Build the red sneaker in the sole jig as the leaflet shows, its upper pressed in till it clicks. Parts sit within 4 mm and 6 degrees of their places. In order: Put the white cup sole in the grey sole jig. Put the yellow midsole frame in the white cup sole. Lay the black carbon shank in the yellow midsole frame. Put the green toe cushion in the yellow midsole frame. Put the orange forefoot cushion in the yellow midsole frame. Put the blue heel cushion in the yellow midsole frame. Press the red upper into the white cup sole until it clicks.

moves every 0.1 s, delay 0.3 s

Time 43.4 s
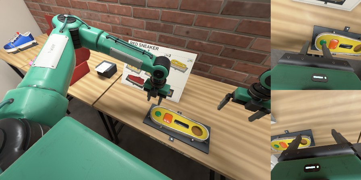C548 R608611314500600500588500452110e651557230 L524620338500600500588500452047e436540361

R499493499e500494501 L499493499e502492500
R499486499e500487501 L499486499e502484500
R499480499e500481501 L500480499e502480500
R499475499e500479501 L499475499e501479500
R500472500e500477502 L499472499e500478500
R499473500e500477502 L499474499e500478500
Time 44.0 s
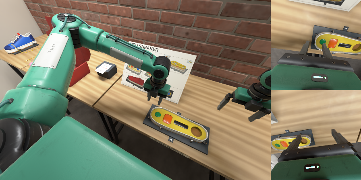C548 R608611313500600500588500452110e651556230 L523620338500600500588500452047e437538360

R499477499e500479501 L499478499e501480500
R499481499e500481501 L499481500e502482500
R499481499e500482501 L499481500e502482500
R499480500e500482502 L499480499e501482500
R499481500e500483502 L499481499e502483501
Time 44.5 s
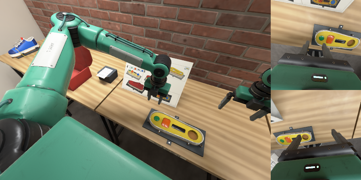C548 R609609313500600500588500452110e651555230 L524618338500600500588500452047e436537360

R499480499e500481501 L499480499e502482501
R499477499e500479501 L500477499e502479500
R499479499e500481501 L499480499e502481500
R499482499e500482501 L499483499e502483501
R499486499e500483501 L499486499e502484501
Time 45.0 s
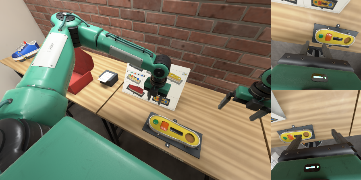C548 R608609313500600500588500452110e651555230 L524618338500600500588500452047e436537360

R499492499e500490501 L499492500
hold
hold
hold
hold
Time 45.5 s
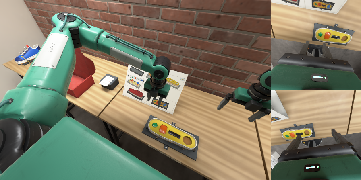C548 R608611313500600500588500452110e651557230 L523620338500600500588500452047e437539360

hold
B500501497
B501505488
B501510476
R499499500 L499499499 B502515464
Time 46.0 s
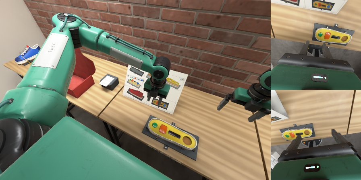C548 R608611313500600500588500452110e651557230 L523620338500600500588500452047e437539360

B503519454
B504523445
B505526437
B505528430
B505530426
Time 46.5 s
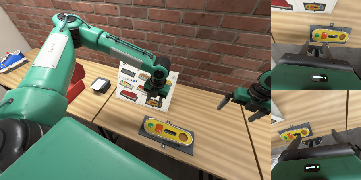C548 R608611313500600500588500452110e651557230 L523620338500600500588500452047e437539360

B506532423
B507532422
B506531423
B505529427
B505527433
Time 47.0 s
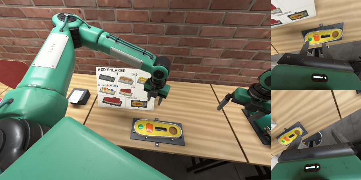C548 R608611313500600500588500452110e651557230 L524620338500600500588500452047e437539361

B505524440
B504521449
B502517459
B501512470
B501507481
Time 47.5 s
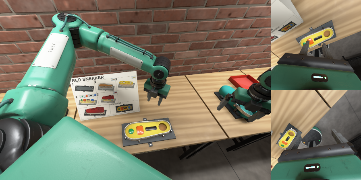C548 R608611313500600500588500452110e651557230 L524620338500600500588500452047e437539360

hold
hold
hold
hold
L498499501500499500500
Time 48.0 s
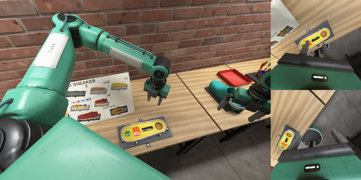C548 R608611313500600500588500452110e651557230 L523620338500600500588500452047e437539360

L497499510500495500500
L495499522500490500504
L492499537500484500500
L489498549500479500506
L487498557500475500500e484502498
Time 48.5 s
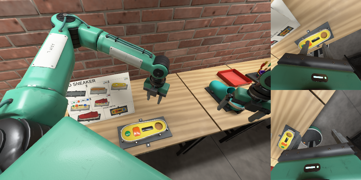C548 R608611313500600500588500452110e651557230 L523620343500600500591500459048e434539360

L487498559500474500503e489503499
L488498559501474500500e492502499
L487499559501474500504
L485501558501474500500
L484505557500474500505
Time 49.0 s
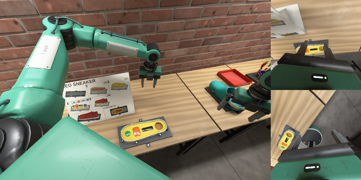C548 R608611313500600500588500452110e651557230 L516620373500600499600500503057e427541359

L480512554500474500500e504509502
L476519551501475500504
L473527544501477500500
L469535536501478500505
L467542528501481500500
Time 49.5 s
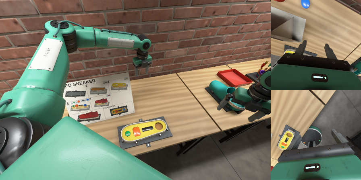C548 R608611313500600500588500452110e651557230 L506625404500600499587500550070e427546360

L466546521501484500504e498523501
L466548515500486500500e497522500
L466548510500488499503e495525499
L468547507501490500500e495526498
L470543507501491500500e498525498
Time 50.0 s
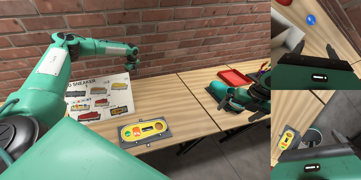C548 R608611313500600500588500452110e651557229 L491645418500600500567500574079e425555360

L477533505500492500500e502521499
L485522503500495500500e502514498
L493510500501498500500
L498501499501499500503
hold
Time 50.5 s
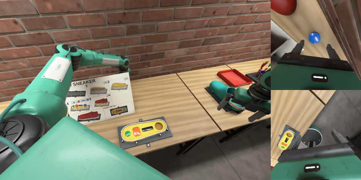C548 R608611313500600500588500452110e651557229 L475669422500600499553500585082e422568359

hold
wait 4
L501498498
hold
hold
hold
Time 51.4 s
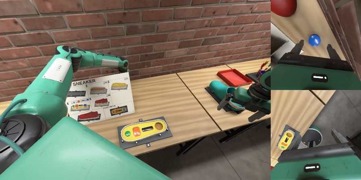C548 R608611313500600500588500452110e651557230 L474669422500600500552500585085e422568359

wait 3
L498507497500500500484
L496514496500500500474
L497516496
L499513498
L499507499
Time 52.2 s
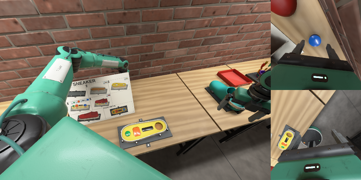C548 R608611313500600500588500452110e651557230 L474673422500600500552500585059e422570359

hold
L500498499
L500499498500500500488
hold
L500499499
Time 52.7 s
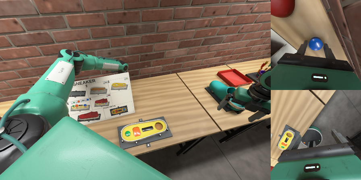C548 R608611313500600500588500452110e651557230 L473676421500600500552500585059e423573359

hold
hold
L500499499500500500497
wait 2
L504487498500501500500
L512476498500502500500
L532475498500504500500e520489505
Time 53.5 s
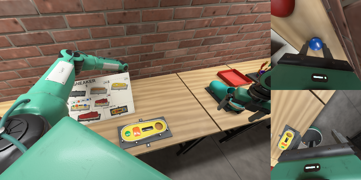C548 R608611313500600500588500452110e651557230 L473676421500600500552500585048e423573359

L551480496500506500500e536493507
L564483495500507500500e547498507
L564485493500508500500e548502505
L562486483500510500500e544499503
L555488471501511500500e534496502
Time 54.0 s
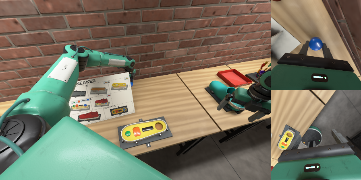C548 R608611313500600500588500452110e651557230 L494666420500600500559500581048e434568361

L546489456501512500500e520492501
L536491446500512500500e512490501
L526493440500513500500
L519495436500513500500
L512497433500512500500
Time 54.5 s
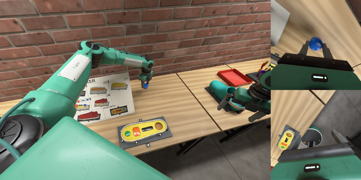C548 R608611313500600500588500452110e651557229 L522660403500600500574500567048e447563362

L509498433500512499500e502491501
L508498432499512499500e507492500
L508497433499512500500e510496500
L508497434499512500500e515497499
L508499433499512500500e520499499
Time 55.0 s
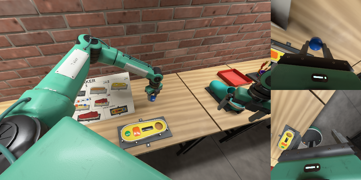C548 R608611313500600500588500452110e651557230 L530659367500600501588499547048e448557362

L507499435500511501500e525500498
L507500440500511501500e528502497
L505507457499508500500
L502512476499504500500
L500509491
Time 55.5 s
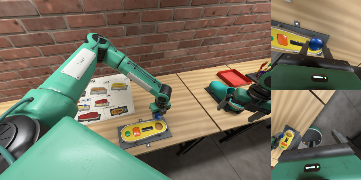C548 R608612313500600500588500452110e651557230 L534659333500600501596500527048e459557362

L499503498
hold
hold
L499499499
hold
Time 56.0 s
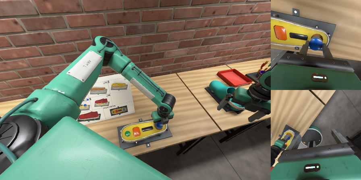C548 R608611313500600500588500452110e651557230 L535662326500600500597500524048e463560361

hold
L498500500
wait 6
L499500500
L500502500
L500504500
L500505501
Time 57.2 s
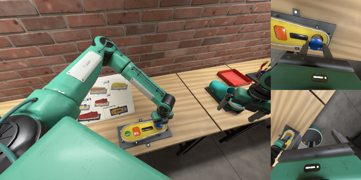C548 R608611313500600500588500452110e651557230 L535662326500600500597500524048e462560361

L500505501
L501505500
L501504500
L500504500
L499505500
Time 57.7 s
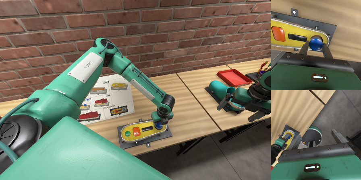C548 R608611313500600500588500452110e651557230 L535665327499600500597501524048e463562361

L499505500
L499505500
L499505499
L499505499
L499505499501500500506
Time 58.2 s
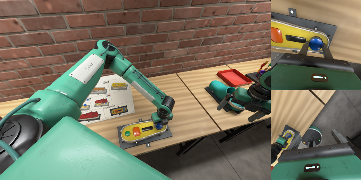C548 R608611313500600500588500452110e651557230 L536668327500600500597501524048e464564361

Le504501499
hold
L499500500
hold
hold
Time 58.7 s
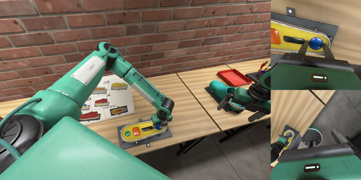C548 R608612313500600500588500452110e651557230 L536671327499600501597500524054e465565360

hold
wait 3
L497487501
L494474503500498500503
L484463509500494499500e476475505
L472457515500489500503e462468505
